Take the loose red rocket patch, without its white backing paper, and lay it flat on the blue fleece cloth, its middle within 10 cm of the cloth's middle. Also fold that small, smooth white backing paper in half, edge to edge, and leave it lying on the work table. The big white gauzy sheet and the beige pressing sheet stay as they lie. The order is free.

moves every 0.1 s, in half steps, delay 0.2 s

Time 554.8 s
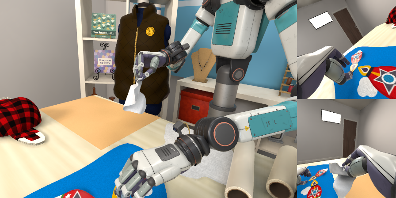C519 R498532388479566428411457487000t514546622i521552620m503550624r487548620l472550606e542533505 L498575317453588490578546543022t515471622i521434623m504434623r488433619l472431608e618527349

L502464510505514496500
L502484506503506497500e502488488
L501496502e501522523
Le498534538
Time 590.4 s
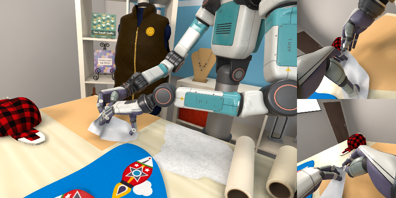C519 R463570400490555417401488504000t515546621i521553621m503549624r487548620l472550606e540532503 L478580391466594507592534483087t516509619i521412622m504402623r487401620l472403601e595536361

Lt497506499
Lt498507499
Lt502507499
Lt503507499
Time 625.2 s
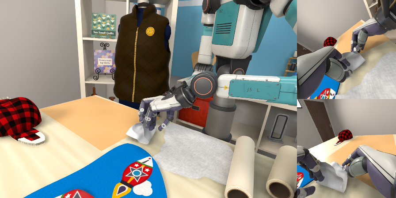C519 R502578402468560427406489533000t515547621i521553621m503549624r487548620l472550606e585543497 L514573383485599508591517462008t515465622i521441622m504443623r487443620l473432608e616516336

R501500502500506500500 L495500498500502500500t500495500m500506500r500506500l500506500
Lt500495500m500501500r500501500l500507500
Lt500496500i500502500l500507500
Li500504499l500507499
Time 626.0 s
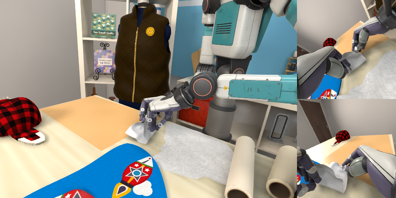C519 R502578402465560428408489537000t515547621i521553621m503549624r487548620l472550606e586543496 L513573382485598508590517460000t516457622i521444621m504449623r487449620l472445607e615515335

L478520505496496491500t501491496m500503498
L481528506497498493500t503474486i499513495m501507496
L486532503497500493500t504472484i499513495m501508496
L491530504497500493500t503480489i499511496m501505497
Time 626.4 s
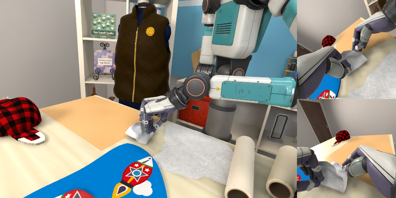C519 R502578402465560428408489537000t515547621i521553621m503549624r487548620l472550606e586543496 L509577383490599506592511463000t515456622i521446621m504450623r487449620l472446607e610520338

L496526502498500494500t503481490m501507497r500503500l500504499
L500520500t506468478i498520491m501512494
L500516500t507464472i498523489m501513493
L501512502
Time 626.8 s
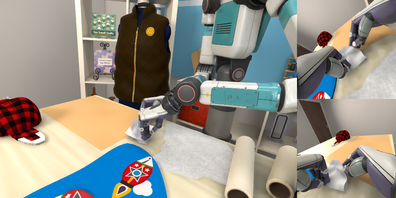C519 R502578402465560428408489537000t515547621i521553621m503549624r487548620l472550606e586543496 L508583384495600504592506463000t515452620i522445621m505450622r487450620l472448606e607523340

Lt508465473
hold
R500498500 Lt508466474
hold
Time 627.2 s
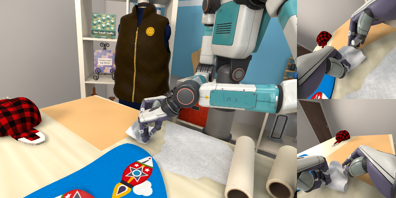C519 R502578402465560428408489537000t515547621i521553621m503549624r487548620l472550606e586543496 L507584384494600504592507462000t515450620i521445621m504453621r487452620l472450606e606523341

hold
R498500501t508539471
R496500502t505528482i498484493m501493496r500504500l500504501
R496500502t502504496i499499500m500507500r500511501l500508501 L505510496
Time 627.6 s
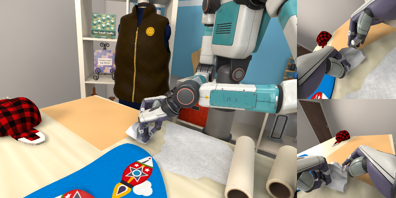C519 R502577402465560428408489537000t515547621i521553621m503549624r487548620l472550606e586543496 L507584384494600504592508462000t515450620i521445621m504453621r487452620l472450606e606523341

R496500502t500485501i499510502m500515501r500514500l500514502
R494498502t500482501i496513502m500513500r500514500
R494498502t501482501i498513502m501512499l501507500
R496500502t500492500i499505500m501505498l501505500
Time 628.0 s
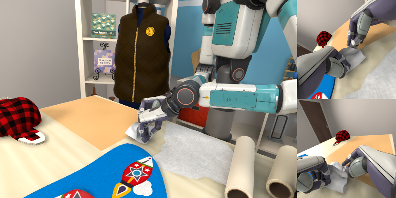C519 R501578403465560428408489537000t514543621i522555621m503555624r487557620l472558608e586543496 L507584384494600505592508462000t515450620i521445621m504453621r487452620l472450606e606523341

R497500503t500499500m501502499l500505500
R496498510l500502500
R496494517i501499500
R495492526l500500499
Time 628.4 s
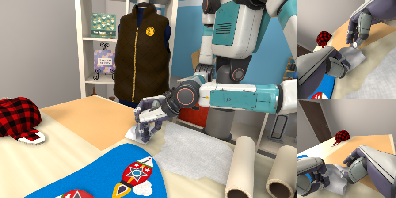C519 R500577404465560428408489537022t515529622i520566623m504566623r487565620l472568608e585543497 L507584384494600504592508462000t515450620i521445621m504454621r487452620l472450606e606523341

R496492532
R496488538500496500500e488496550
R498484544499490498500
R498478553499486498500l500499501
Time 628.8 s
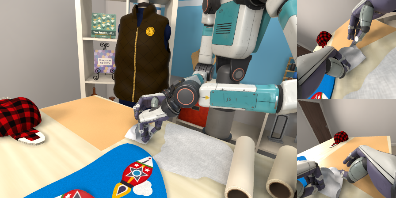C519 R499576410465560428407489536020t515530622i521565623m504566623r487565620l472568607e584543504 L507584384494600504592508462000t515450620i521445621m504454621r487452620l472450606e606523341

R500476552500488500500
R500486532500492500500
R502496510
hold
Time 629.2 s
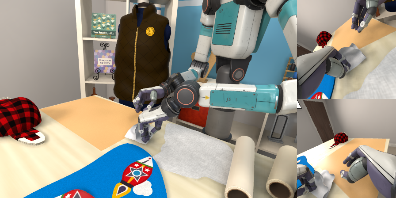C519 R499571420472560425405490528020t515530622i521565623m504566623r487565620l472567608e581540518 L507584384494600504592507462000t515450620i521445621m504454621r487452620l472450606e606523341

Rl500501500
L504508498
L502502499
L503494501m501509495l501501500
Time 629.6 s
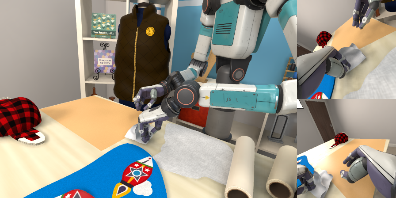C519 R499571421472560425404490527020t515530622i521565623m504566623r487565620l472567608e581540519 L507584384494600504592507462000t515450620i521445621m504454621r487452620l472450606e606523341

L508486499502498504500t504481487i499511496m500498500r499492501l498493502
L514480497505496511500t501512501i500487502m498473504r499477502l497476502
L517478495506496515500t500539503i500472502m499463502r499466501l499466499
L515478494506498515500t500541504i500475502m500463502r500471499l501472497
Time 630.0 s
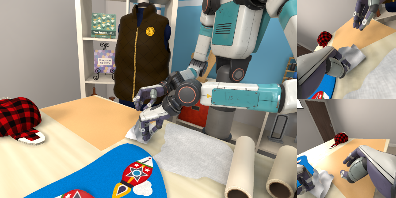C519 R499571421472560425404490528020t515530622i521565623m504566623r487565620l472568608e581540518 L509582384491599506593511464000t515450619i521442622m504448622r486444621l470442608e610522340

L515480494506500515500t499533502i500479500m501481498r502484498l502485497
L517480495505502513500t500515499m501492498r501490498l502492498
L518482497504500509500r501495499l501495499
L515486500502500506500m500499500
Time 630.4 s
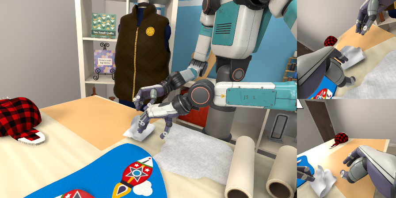C519 R499571421472560425404490528020t515530622i521565623m504566623r487565620l472568608e581540518 L512577383480597510591522465063t515491623i521414623m504413623r487415620l471414605e617518338

L513488501502500504500
L513490501502500504500
L509490501
L508492503499500498500
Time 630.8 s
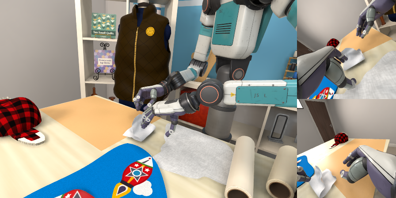C519 R499571421472560425404490528020t515530622i521565623m504566623r487565620l472568608e581540518 L515574383476596511590526465066t515493622i521412623m504412623r488412620l472411604e621516338

L508494503
L509492505499500498500
L508494503498500496500
L506496504498500496500
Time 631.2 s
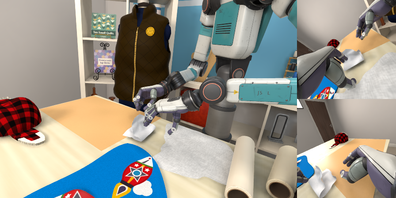C519 R499571421472560425404490528020t515530622i521565623m504566623r487565620l472568608e581540518 L517573383477597511590525465066t515493622i521412623m504412623r488412620l472411604e623515338

L506496504498500496500
L508496503498500496500
L507496501498500496500
L507496501498500496500
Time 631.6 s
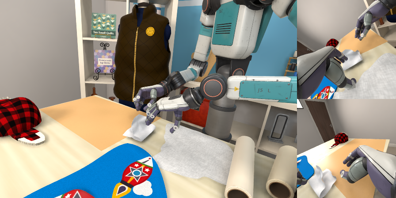C519 R499571421472560425404490528020t515530622i521565623m504566623r487565620l472568608e581540518 L518572384480597510591523465066t515493622i521412623m504412623r488412620l472411604e623515338

L505498502498500496500
L507498501498500494500
L507498501
L504498500498500496500
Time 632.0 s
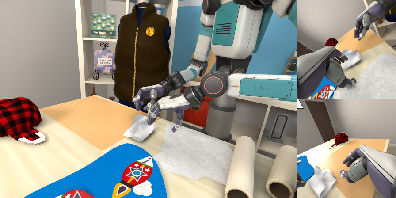C519 R499571421472560425404490528020t515530622i521565623m504566623r487565620l472568608e581540518 L520572384483598508592519465066t515493622i521412623m504412623r488412620l472411604e623515338

L503500501
hold
hold
hold
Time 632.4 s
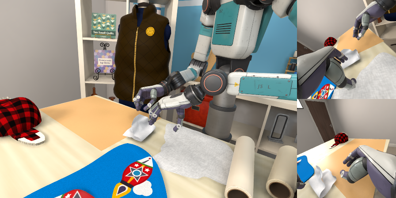C519 R499571421472560425404490528020t515530622i521565623m504566623r487565620l472568608e581540518 L521571385485599508592517465066t515493622i521412623m504412623r488412620l472411604e623515338

L475488508498508494500
L448480515496516491500
L438484519495518487500
L447494519495518487500
L458510519494512492500
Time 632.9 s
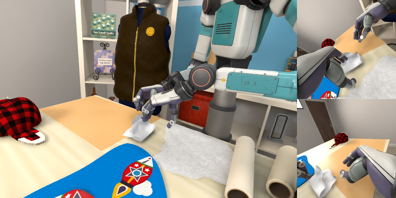C519 R499571421472560425404490528020t515530622i521565623m504566623r487565620l472568608e581540518 L512569387492599506589510456066t515493622i521412623m504412623r488412620l472411604e609517334

L466524518495504493500
L476532516497500493500
L482534514
L489534509497500497500
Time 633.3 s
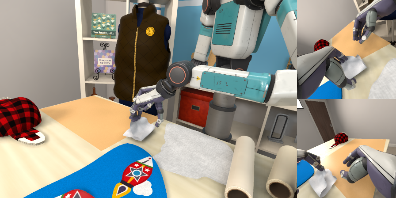C519 R499571421472560425404490528020t515530622i521565623m504566623r487565620l472568608e581540518 L504573391499600503587502451066t515493622i521412623m504412623r488412620l472411604e597522338

L494532507
L497528503499498498500
L500520500
L507512495
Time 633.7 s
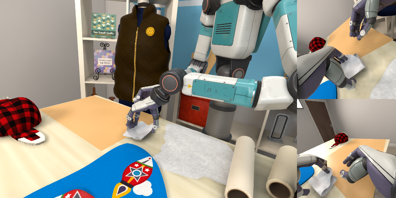C519 R499571421472560425404490528020t515530622i521565623m504566623r487565620l472568608e581540518 L503581392501600502587500451066t515493622i521412623m504412623r488412620l472411604e595525342

L514506492
L520500490
L518498491
L510498494
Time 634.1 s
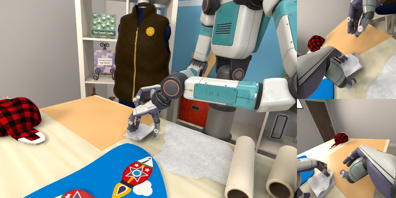C519 R499571421472560425404490528020t515530622i521565623m504566623r487565620l472568608e581540518 L505582391501600502587500452066t515493622i521412623m504412623r488412620l472411604e597524341

hold
hold
hold
L496500502495502493500t500499500r500502500l500502501
L495500504493502488500t500492500i500503501m500502500r500505500l500505501
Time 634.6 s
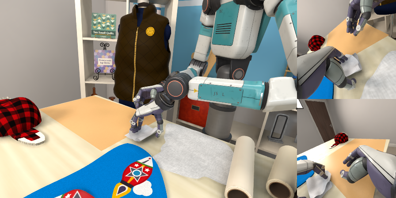C519 R499571421472560425404490528020t515530622i521565623m504566623r487565620l472568608e581540518 L506582390501600502588500452066t515493622i521412623m504412623r488412620l472411604e599523340

L493500505493500488500t500499500i501500500m500501500r500501500l500501500
L495500504494500492500t500497500i500503500m500505500r500502500l500502501
L494500502498500494500t500499500m500505500r500503500l500499500
L496502502t500497500m500505500r500504500
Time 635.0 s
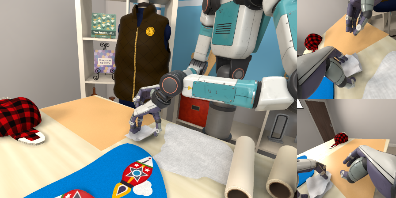C519 R499571421472560425404490528020t515530622i521565623m504566623r487565620l472568608e581540518 L505582391509600497587491451061t515489622i521414623m504413623r488414620l472414605e593525342

L500504500502500504500i500503500m500504500r500504500l500502501
L504506498505500511500t500497500i500504500m500505500r500504500l500504501
L506506498506500510500l500504501
L507506497506500508500t500498500i500503500m500505500r500504500l500504501
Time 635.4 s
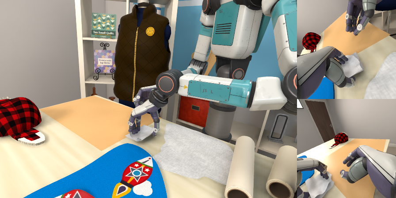C519 R499571421472560425404490528020t515530622i521565623m504566623r487565620l472568608e581540518 L505583391508600498587492451054t515487622i521417623m504418623r488418620l472415605e594525342

L507504495502500506500t500498500i500504500
L507504497501500502500t500497500m500504500r500504500l500502501
L506504498i500504500l501504501
L506502498t500497500i500504500
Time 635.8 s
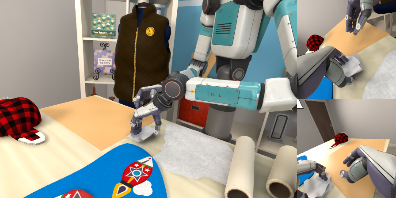C519 R499571421472560425404490528020t515530622i521565623m504566623r487565620l472568608e581540518 L506584390502600501587499451047t515484622i521421623m504423623r488423620l472419607e598524341

Lt499497500m500502500
Lt499497500
Lt501486497i500510499m500505499r500504500l500504501
Lt503473492i500517497m500510498r500507500l500507501
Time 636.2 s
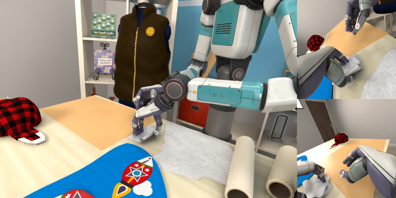C519 R499571421472560425404490528020t515530622i521565623m504566623r487565620l472568608e581540518 L506584390502600501587499451041t515481622i521425623m504424623r488425620l473423607e598524340

Li500516497m500510498r500508500l500508500
Lt501489497i500508498r500508500l500508500
Lt499503502i500502500m500503500r500507500l500507500
Lt498508504i500499501r500506500l500505500
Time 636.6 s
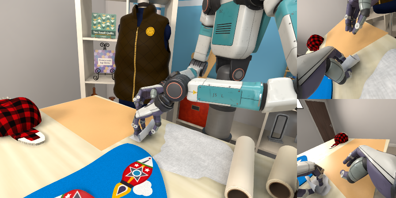C519 R499571421472560425404490528020t515530622i521565623m504566623r487565620l472568608e581540518 L507584390502600501587499451006t517458616i521440621m504434621r488432620l473430608e598524340

Lt499508503i500498501m500501501l500504500
Lt499506502i500498501r500503500l500503500
Lt499505502r500502500l500503500
Li500499501m500500501
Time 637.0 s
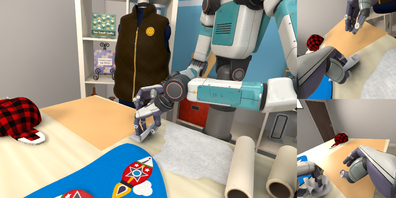C519 R499571421472560425404490528020t515530622i521565623m504566623r487565620l472568608e581540518 L507584390502600501587499451013t516466619i521440622m504435622r488439620l473437608e598524340

Lt500503501r500502500
R508500494507504506500 Lm500501500l500501500
R524502484518506512500 L502502499m500501500r500502500l500502500
R531502474526508515500e531510455 Li500501500
